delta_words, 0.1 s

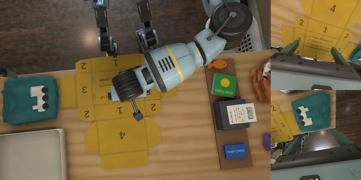R -485 720 147, 0 100 0, -99 0 -14, 110. L -19 764 94, 0 100 0, -99 0 -14, 110. Base. Camera 942, 0 99 15, 100 0 0

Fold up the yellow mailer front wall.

R up 1 away 1 tipaway 0 L up 1 away 1 tipaway 0 B513482473
